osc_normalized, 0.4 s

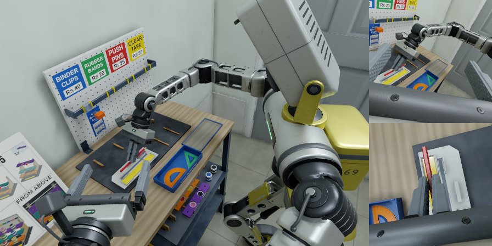R 551 -45 93, 26 51 -82, 89 -45 0, 6. L 448 222 364, 5 -100 -7, -99 -6 11, 110. Base. Camera 265 491 712, 12 -76 -63, -99 -11 -5

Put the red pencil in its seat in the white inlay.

[0.071, -0.068, -0.172, -0.001, -0.001, -0.014, 0.93, 0.000, 0.000, 0.000, 0.000, 0.000, 0.000, -1.00, 0.000, 0.000, 0.000]
